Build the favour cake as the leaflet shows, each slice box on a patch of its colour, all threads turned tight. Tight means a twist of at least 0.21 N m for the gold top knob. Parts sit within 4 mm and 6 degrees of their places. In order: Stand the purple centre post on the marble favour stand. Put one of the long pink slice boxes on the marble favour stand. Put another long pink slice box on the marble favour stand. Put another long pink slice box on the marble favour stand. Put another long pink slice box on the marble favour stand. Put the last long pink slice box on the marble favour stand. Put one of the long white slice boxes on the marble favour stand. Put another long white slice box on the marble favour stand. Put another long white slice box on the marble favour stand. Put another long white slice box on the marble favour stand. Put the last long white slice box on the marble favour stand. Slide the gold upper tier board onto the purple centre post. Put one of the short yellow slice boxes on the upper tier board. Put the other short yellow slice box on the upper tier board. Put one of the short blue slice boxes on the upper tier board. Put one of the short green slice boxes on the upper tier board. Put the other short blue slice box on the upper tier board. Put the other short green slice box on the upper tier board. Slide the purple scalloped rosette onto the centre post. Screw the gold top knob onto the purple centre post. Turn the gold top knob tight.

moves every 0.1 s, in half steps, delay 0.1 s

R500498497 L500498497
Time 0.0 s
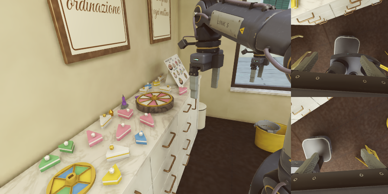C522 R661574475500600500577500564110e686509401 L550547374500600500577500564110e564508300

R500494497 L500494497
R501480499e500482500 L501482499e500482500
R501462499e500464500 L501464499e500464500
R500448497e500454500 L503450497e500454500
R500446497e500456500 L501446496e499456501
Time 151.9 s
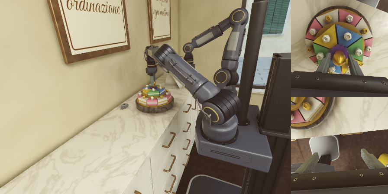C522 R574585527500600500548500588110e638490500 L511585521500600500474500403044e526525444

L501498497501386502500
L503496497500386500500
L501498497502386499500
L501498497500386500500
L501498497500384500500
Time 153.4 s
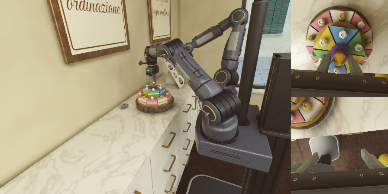C522 R574585527500600500548500588110e638490500 L511585521500600500540500592044e537519448

L501498497501392502460
L500498496501430502460
L503498497502474499460
L501498497502496499500
L501498497500500500465
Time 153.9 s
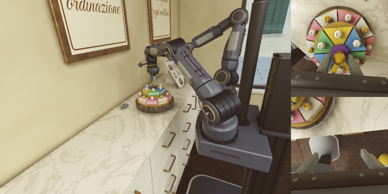C522 R574585527500600500548500588110e638490500 L511584522500600500469500595035e539518448

hold
hold
hold
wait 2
L500500496500546500500
L500500496500592500500
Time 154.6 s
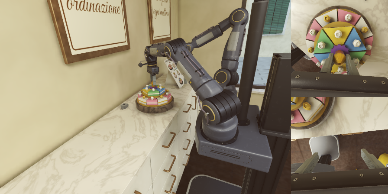C522 R574585527500600500548500588110e638490500 L511584522500600500469500595030e539518448

L500500496500616500500
L500500496500618500500
L498500496500616500500
L498500496500616500500
L500500496500614500500
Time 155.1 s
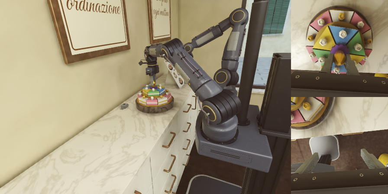C522 R574585527500600500548500588110e638490500 L511585521500600500558500581030e535519447

L501500497501616502500
L501500497501616502500
L499500498500614500500
L499500498500618500500
L500500496500616500500
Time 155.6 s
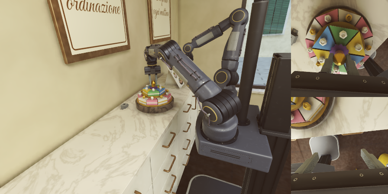C522 R574585527500600500548500588110e638490500 L511585521500600500600500492030e531521446

L500500496500616500500
L500500496500616500500
L501502497500616500500
L501502497500614500500
L501502497500616500500
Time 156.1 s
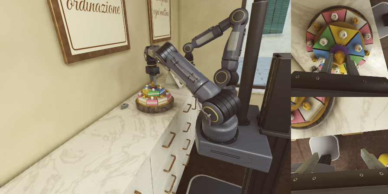C522 R574585527500600500548500588110e638490500 L511585521500600500543500410030e528523445

L500502496500618500500e481514497
L500502496500618500500
L500502496500616500500
L500502496500614500500
L500502496500606500513
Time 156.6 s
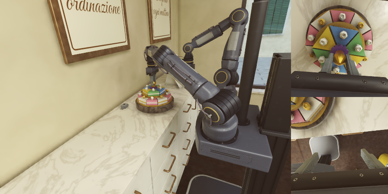C522 R574585527500600500548500588110e638490500 L511585521500600500444500417030e524526444

L500500496500570500500
hold
L501500497500506500500
hold
hold
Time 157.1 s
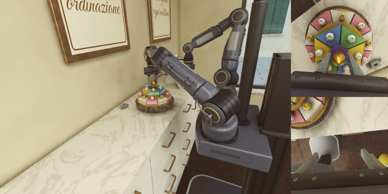C522 R574585527500600500548500588110e638490500 L511585521500600500411500455043e523527443

hold
L502496499500452500500
L503496501500406500500
L502496499500384500500
L503496497500386500500
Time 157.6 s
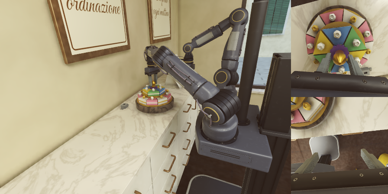C522 R574585527500600500548500588110e638490500 L511585522500600500437500422043e524526444

L500498496500386500500
L501498497500386500500e507496501
L501498497501386502500
L501498497500386500500
L501498497500384500500
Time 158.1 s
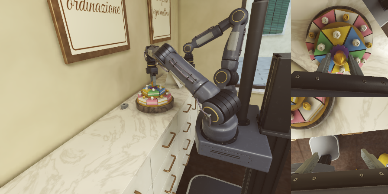C522 R574585527500600500548500588110e638490500 L511585522500600500533500406043e527524445

L501498497500382500500
L503498497500382500500
L500498496500386500500
L500498496500386500500
L501498497500384500500
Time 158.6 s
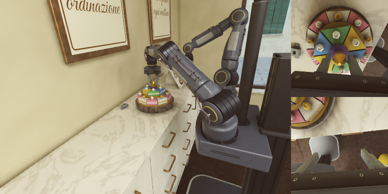C522 R574585527500600500548500588110e638490500 L511585522500600500598500481043e530521445

L501498497500384500500
L501498497500386500500
L501498497500386500500
L501498497500386500500
L501498497500384500500
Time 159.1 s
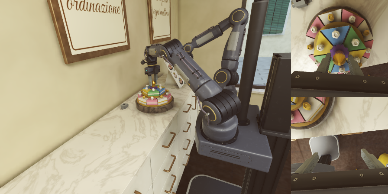C522 R574585527500600500548500588110e638490500 L511585522500600500566500575043e535520447

L500500496501382502500
L501500497501384502500e510498504
L501498497500392500460
L501498497500430500460
L501498497500474500460
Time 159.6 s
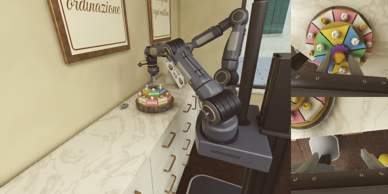C522 R574585527500600500548500588110e638490500 L511585522500600500473500596042e538519448

L500498496502496499465
L500498496
hold
hold
hold
L501498497498546501500
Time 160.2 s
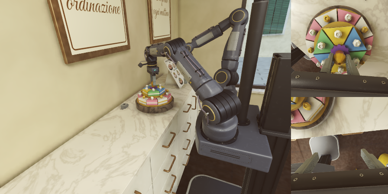C522 R574585527500600500548500588110e638490500 L511585522500600500469500595031e539518448

L501500497499594503500
L500500496500616500500
L500500496500614500500
L500500496500614500500
L501500497500616500500
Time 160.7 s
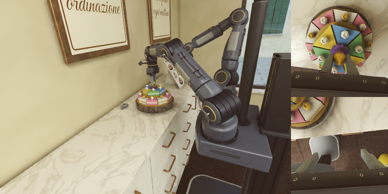C522 R574585527500600500548500588110e638490500 L511585522500600500550500587031e536519447

L501500497500616500500
L501500497500616500500
L501500497500618500500
L501500497500614500500
L501500497500614500500
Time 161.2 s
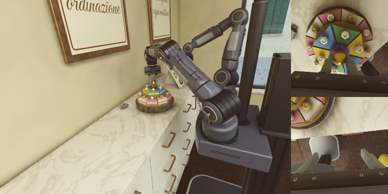C522 R574585527500600500548500588110e638490500 L511585521500600500600500502031e532521446

L501500497500616500500
L501500497502618499500
L501500497502618499500
L501500497500618500500
L501500497500614500500
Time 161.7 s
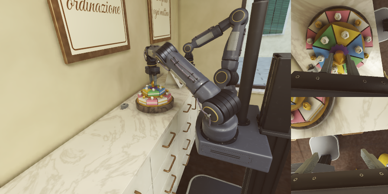C522 R574585527500600500548500588110e638490500 L511585521501600500552500415031e528523445

L501500497502616499500
L501500497502618499500
L501500497500616500500e483518501
L501500497500616500500
L501500497502614499500
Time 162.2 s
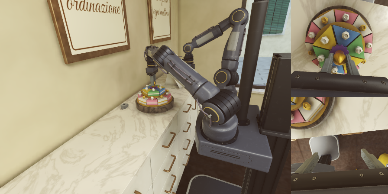C522 R574585527500600500548500588110e638490500 L511585522500600499453499412031e525526444

L501500497501608497512
L501500497500572500500
L503500497500528500500
hold
hold
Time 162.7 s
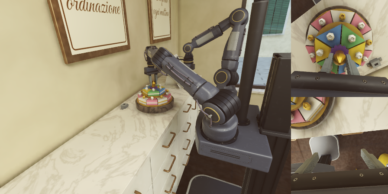C522 R574585527500600500548500588110e638490500 L511585521500600499410500456039e523528444

hold
hold
hold
L499496498500454500500
L498496496503408501500
L499496498503386501500
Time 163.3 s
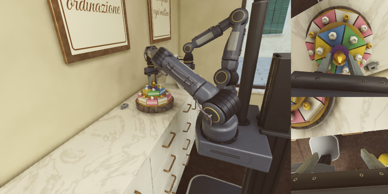C522 R574585527500600500548500588110e638490500 L511585522500600499422500437043e523528444

L501498497500386500500
L501498497500386500500
L501498497500384500500
L501498497500382500500
L501498497500384500500
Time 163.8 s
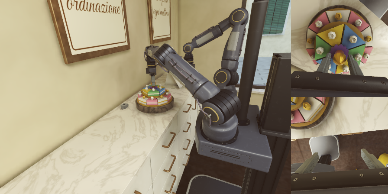C522 R574585527500600500548500588110e638490500 L511585522500600500513500401043e526524444

L500498496500386500500e508496503
L502498495500386500500
L501500497500384500500
L501498497500382500500
L501498497500382500500
